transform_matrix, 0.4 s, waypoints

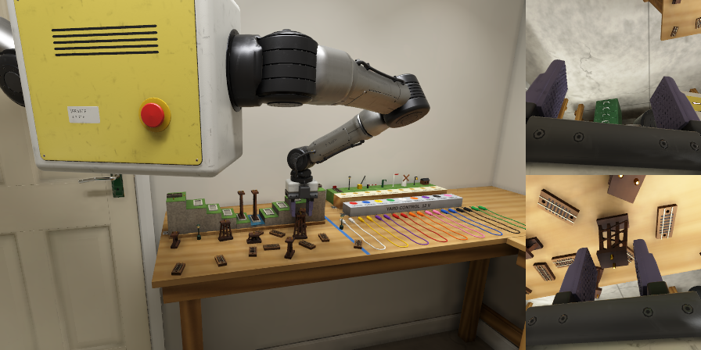R 456 -251 94, 0 0 -100, 28 -96 0, 43. L 302 410 602, 0 0 -100, 0 -100 0, 94. Base. Camera -502 -285 444, 96 16 -24, 16 -99 0
right matrix: 0.961 0.277 -0.002 0.456 0.277 -0.961 0.001 -0.251 -0.002 -0.001 -1.000 0.094; gripper: 0.043
left matrix: 1.000 0.000 0.000 0.302 0.000 -1.000 0.000 0.410 0.000 0.000 -1.000 0.602; gripper: 0.094
base: 0.000 0.000 0.000

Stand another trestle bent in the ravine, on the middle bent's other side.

right matrix: 0.961 0.278 0.000 0.456 0.278 -0.961 0.001 -0.250 0.000 -0.001 -1.000 0.090; gripper: 0.003
left matrix: 1.000 0.000 0.001 0.302 0.000 -1.000 0.000 0.410 0.001 0.000 -1.000 0.602
